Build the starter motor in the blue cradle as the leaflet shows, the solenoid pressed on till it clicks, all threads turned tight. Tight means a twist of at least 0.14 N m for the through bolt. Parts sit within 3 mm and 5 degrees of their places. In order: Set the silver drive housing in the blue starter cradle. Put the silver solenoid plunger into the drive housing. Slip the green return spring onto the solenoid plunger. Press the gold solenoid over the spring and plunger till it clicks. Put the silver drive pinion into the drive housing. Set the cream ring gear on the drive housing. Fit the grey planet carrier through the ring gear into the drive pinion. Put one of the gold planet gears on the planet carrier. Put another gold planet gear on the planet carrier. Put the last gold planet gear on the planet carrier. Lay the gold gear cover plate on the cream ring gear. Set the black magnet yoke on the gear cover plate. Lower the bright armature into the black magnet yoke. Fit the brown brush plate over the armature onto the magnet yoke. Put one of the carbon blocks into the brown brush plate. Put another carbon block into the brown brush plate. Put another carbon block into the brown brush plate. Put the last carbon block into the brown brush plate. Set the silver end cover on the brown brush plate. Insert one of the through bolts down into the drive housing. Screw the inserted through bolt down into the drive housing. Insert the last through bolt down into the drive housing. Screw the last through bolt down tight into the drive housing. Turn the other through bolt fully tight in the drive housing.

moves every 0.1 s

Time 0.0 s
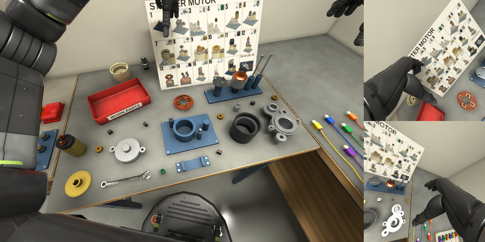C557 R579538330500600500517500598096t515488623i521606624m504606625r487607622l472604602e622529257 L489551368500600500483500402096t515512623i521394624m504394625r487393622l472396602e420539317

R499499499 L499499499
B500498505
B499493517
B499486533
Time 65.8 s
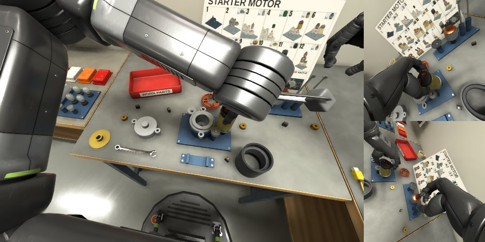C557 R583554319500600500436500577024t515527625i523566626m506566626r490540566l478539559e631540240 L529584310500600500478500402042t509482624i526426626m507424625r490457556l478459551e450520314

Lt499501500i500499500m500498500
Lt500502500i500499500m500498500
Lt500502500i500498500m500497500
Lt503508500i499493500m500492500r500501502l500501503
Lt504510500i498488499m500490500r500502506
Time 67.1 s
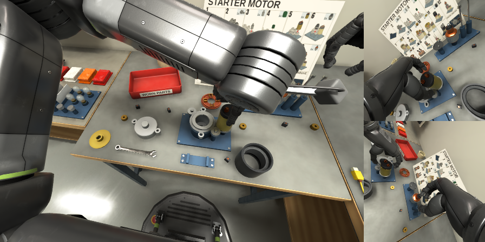C557 R583554319500600500436500577024t515527625i523566626m506566626r490540566l478539559e631540240 L529579310500600500479500402062t515492624i524415625m507415625r490459565l479461559e450517313

L499470500r500501501
L499475500
L498485499r500501501
L498493499
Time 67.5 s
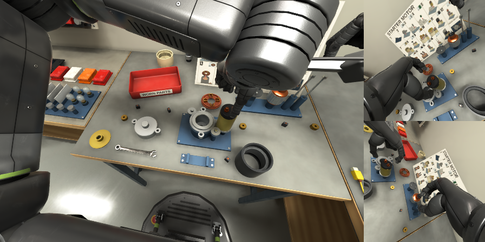C557 R583554319500600500436500577024t515527625i523566626m506566626r490540566l478539559e631540240 L529571310500600500479500402062t515492624i524415625m507415625r490460566l479461559e448513311

L499497499
hold
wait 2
Lt500502501i499497501m499505499
Lt500508501i497490501m498521490
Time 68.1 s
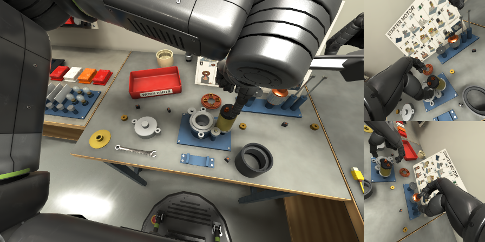C557 R583554319500600500436500577024t515527625i523566626m506566626r490540566l478539559e631540240 L529571310500600500479500402062t515493624i523413626m506418625r490460566l479461559e448513311

Lt500515500i494484500m498535472
Lt500517499i493484498m500534457
Lt500513498i496490497m499520464
Li496494498
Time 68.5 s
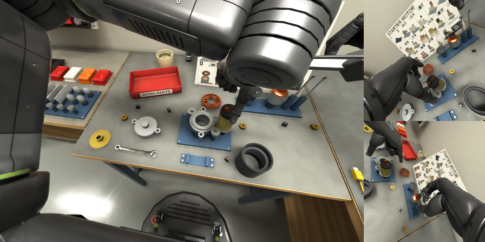C557 R583554319500600500436500577024t515527625i523566626m506566626r490540566l478539559e631540240 L529571310500600500479500402069t515510624i518396625m505455585r490460566l479461559e448513311

Li497498499
Li498497499m501501495
hold
hold
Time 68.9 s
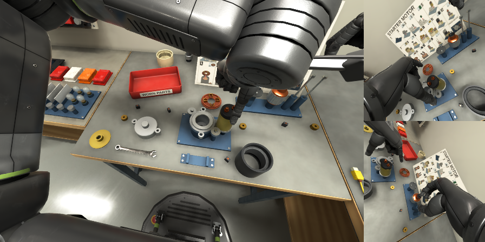C557 R583554319500600500436500577024t515527625i523566626m506566626r490540566l478539559e631540240 L529571310500600500479500402072t515512623i515395624m506457576r490460566l479461559e448513311

Rt500497500i500503500m500503500 L495502500499498497500t500491501i500504501
Rt500491500i500509500m500509500 L491505501498495494500m500500499
Rt500486500i500514500m500514500 L485509502496492490500t500492501i500505501
Rt500483500i500517500m500517500 L482511503495490488500t500494500i500503500
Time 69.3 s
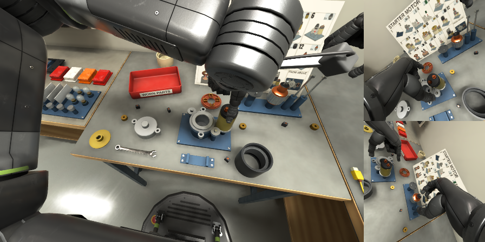C557 R583554319500600500436500577039t515520625i523574626m506574626r490540566l478539559e631540240 L526573311508600497485499401059t515504624i515403626m506457574r490460566l479461559e443515312

Rt500486499i500514499m500513499 L480513503494489486500t500494500i500500499
Ri500508499 L480513503494489485500t500494500i500498499
Rm500503500 L480514503495489485500t500494500i500496498e467517503
L480514503495489485500t500494500
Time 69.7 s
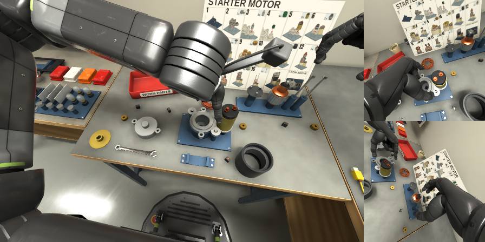C557 R583554319500600500436500577066t515507624i524587625m507587625r490540566l478539559e631540240 L519579312532595492501491400049t515496624i515407627m506457574r490460566l479461559e430523315

L481514502494489486500t500494500
L484514502495490488500t500495500i500491498
L489513502496493490500t500495500
L494511500498495493500t500495500
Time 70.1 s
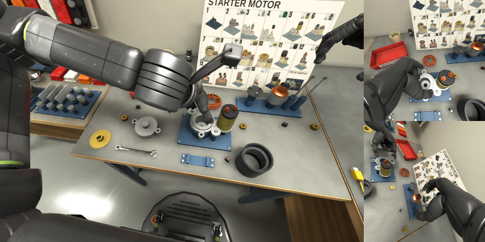C557 R583554319500600500436500577066t515506624i524587625m507587626r490540566l478539559e631540240 L514585313548587491512483402046t515490624i515400626m506457574r490460566l479461559e419531315

L497507499t500496500
L499502499t500497500
Lt500497500
Lt500497500
hold
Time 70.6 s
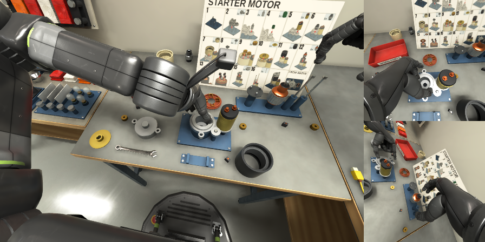C557 R583554319500600500436500577066t515506624i524587625m507587626r490540566l478539559e631540240 L514586313549587492513483402043t515486624i515399625m506457574r490460566l479461559e418534315

R497499499 Lt500498500
R488501497 Lt500498500
R477503496
R464506494
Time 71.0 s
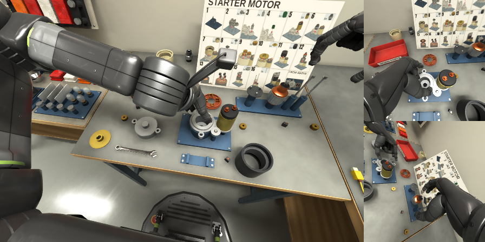C557 R579555318500600500436500577066t515506624i524587625m507587626r490540566l478539559e631540241 L514586313549587492513483402040t515483624i515399625m506457574r490460566l479461559e418533315

R453508492 Lt500499500
R447509491e493492516 Lt500499500
R446509491 Lt500503500
R447510491 Lt501490499i500513503m500500499r500500499l500500499
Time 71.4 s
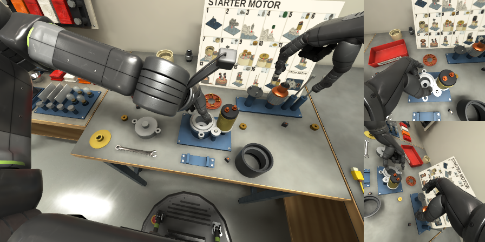C557 R562559316500600500436500577066t515506624i524587625m507587626r490540566l478539559e629537247 L514586313549587492513483402040t515483624i515399625m506457574r490460566l479461559e418533315

R447510491 Lt500502500i500501500m500499500r501500500l500500501
R448510491 Lt500499500i500502499
R449510491500499500500e480486530 Lt499500500m500500501r500500501l500500501
R457513492 Lt500499500i500497498
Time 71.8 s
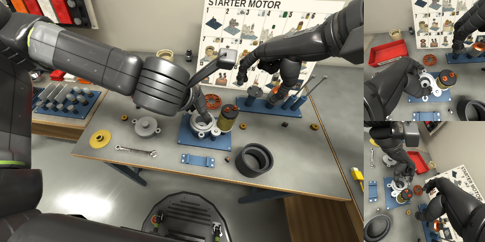C557 R538564312500600500436500577066t515506624i524587625m507587626r490540566l478539559e622533259 L514586313549587492513483402035t515481624i515407627m506456574r491460566l479461560e419533315

R469515494 L499499499i500496498
R483517496 Lt500499500
R493516498 Li500491498
R498510499
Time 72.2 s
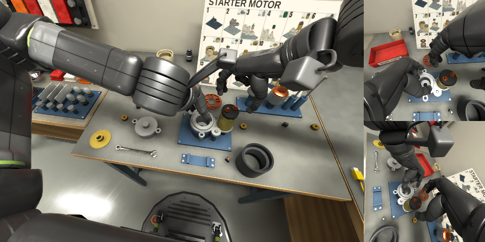C557 R530571310500600500436500576066t515506624i524587625m507587626r490540566l478539559e619533265 L514586313549587492513483402033t515480624i515406627m506456575r490460566l479461560e419533315

Lt500498500
hold
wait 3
R499498499
hold
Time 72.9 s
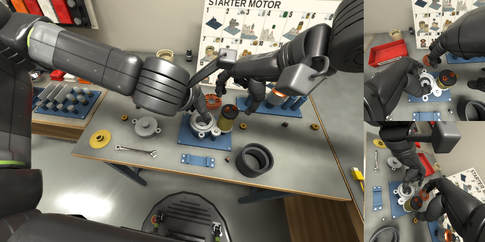C557 R529572310500600500436500577066t515506624i524587625m507587626r490540566l478539559e619533265 L514586313549587492513483402035t515478624i515399625m506456575r490460566l479461560e419533315

hold
hold
Lt501490498i500515503m500500499r500500499l500500499
Lt503469489i501538502m500500497r500500497l501500497
Lt500501500i500501499m500500499r500499500l501500500
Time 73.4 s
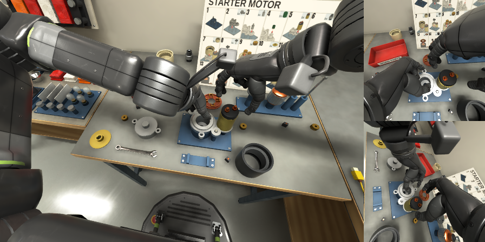C557 R529571310500600500436500577066t515506624i524587625m507587626r490540566l478539559e619533265 L514586313549587492513483402016t516467622i516416629m506456574r490460565l479461559e419533315

Lt499506503m500500501r500500501l500500501
Lt498513505i499480496
Li499488497
Lt500497500
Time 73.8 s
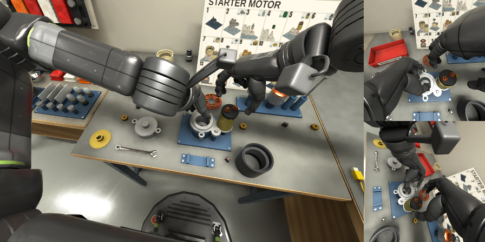C557 R529571310500600500436500577066t515506624i524587625m507587626r490540566l478539559e619533265 L514586313549587492513483402025t515472624i515408626m506456574r490460566l478461560e419533315

Lt500496500i500501499
Lt500497501i500504500
Lt500498500
Lt500498500i500504500
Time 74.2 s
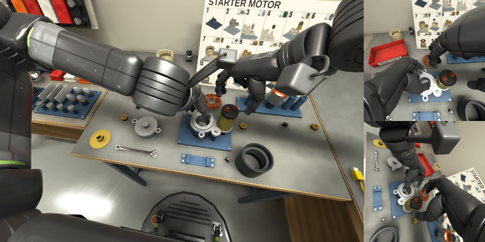C557 R529571310500600500436500577066t515506624i524587625m507587626r490540566l478539559e619533265 L514586313549587492513483402021t515468625i515408626m506456574r490460566l478461560e419533315

Lt500497500
Lt500498500i500503500
Lt500497500i500504500
Lt500497500i500504500
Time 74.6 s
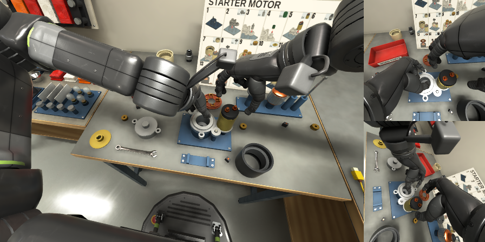C557 R529571310500600500436500577066t515506624i524587625m507587626r490540566l478539559e619533265 L514586313549587492513483402016t515465624i515413626m506456574r490460566l478461560e419533315

Lt500497500i500504500
Lt500497500i500504500
Lt500497500i500504500
Lt500497500i500504500
